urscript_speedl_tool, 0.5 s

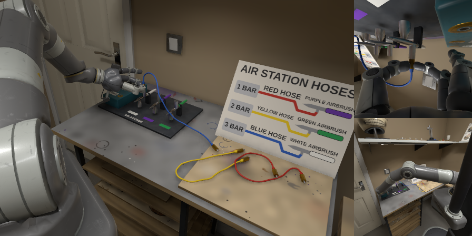R -133 488 995, 85 37 37, -40 0 92, 6, tips 0 -19 159, 30 95 177, 0 11 162, -30 94 176. Camera 1498, 2 55 84, 100 -3 0

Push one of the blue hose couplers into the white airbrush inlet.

speedl(in_tool([0.018, 0.000, 0.007, 0.00, 0.00, 0.00]), a=5)
rq_move(255)
set_thumb([0.000, 0.000, 0.000])
set_index([0.000, 0.000, 0.000])
set_middle([0.000, 0.000, 0.000])
set_ring([0.000, 0.000, 0.000])
